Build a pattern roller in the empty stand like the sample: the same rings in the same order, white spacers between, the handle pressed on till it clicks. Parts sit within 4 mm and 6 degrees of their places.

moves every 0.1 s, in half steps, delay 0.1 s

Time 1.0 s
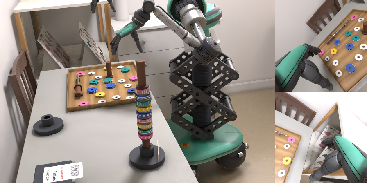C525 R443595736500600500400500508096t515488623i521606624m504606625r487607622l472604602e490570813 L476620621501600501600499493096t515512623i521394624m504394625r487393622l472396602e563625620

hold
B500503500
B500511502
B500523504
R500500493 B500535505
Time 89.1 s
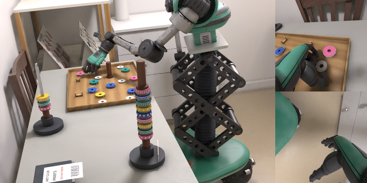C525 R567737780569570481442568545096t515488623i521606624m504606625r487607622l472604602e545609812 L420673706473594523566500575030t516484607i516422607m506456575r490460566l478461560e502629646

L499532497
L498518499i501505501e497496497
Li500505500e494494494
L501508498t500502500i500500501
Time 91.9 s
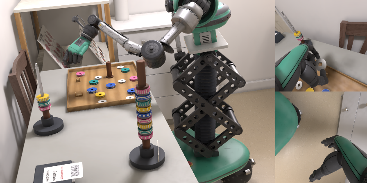C525 R567737780569570481442568545096t515488623i521606624m504606625r487607622l472604602e545608812 L409634633469593519552500586020t517477606i517429608m506456568r490459560l478460554e504617599

L487446397498490499500e505468464
L486444394500490500500
L486446394500492500500
L486446394500492500500
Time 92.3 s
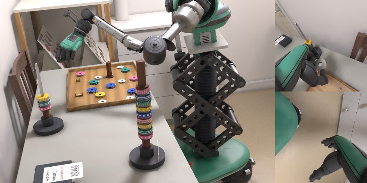C525 R567737780569570481442568545096t515488623i521606624m504606625r487607622l472604602e545609812 L406624612469593517546500589020t517477606i517429608m506456568r490459560l478460554e505611592

L487446397499492502500
L487446397499492502500
L486448394500492500500
L485454392500492500500
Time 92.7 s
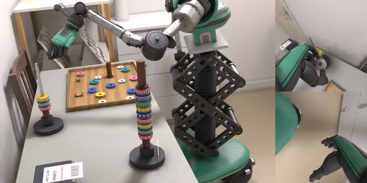C525 R567737780569570481442568545096t515488623i521606624m504606625r487607622l472604602e545609812 L403613591467593515541500591020t517477606i517429608m506456568r490459560l478460554e505605587

L485464390500494500500
L487476393497494501500t500498500i500504499m500500499
L490488408t501497500m500500498r500500499l500500499
L493496432i501505499r499499498
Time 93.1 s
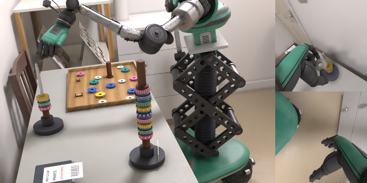C525 R567737780569570481442568545096t515488623i521606624m504606625r487607622l472604602e545609812 L400605569467593514538499593020t517477606i517429608m506456568r490459560l478460554e503597586

L495500465t501496499m500500497l500499498
Lr500499498
Lt500497499i500503499
L499500502500500500500t500498499i500502499m500500501r500500501l501500500
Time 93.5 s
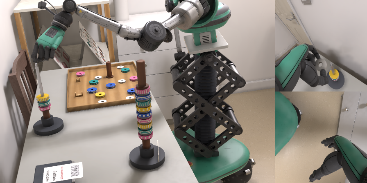C525 R567737780569570481442568545096t515488623i521606624m504606625r487607622l472604602e545609812 L399605559467593513537500593020t517478606i517430608m506456565r490458558l478459553e502595586

Lm500500502l501501501
Lm500500503r500501502l501501502
L490498505r500501502
L473498512
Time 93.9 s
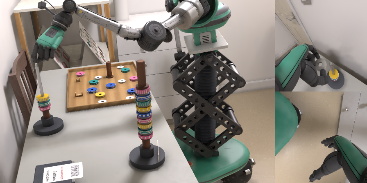C525 R567737780569570481442568545096t515488623i521606624m504606625r487607622l472604602e545609812 L399605560467593513537500593020t517477606i517429608m506456566r490458559l479459553e502595586

L463500515
L465506516
L475512511
L489518503
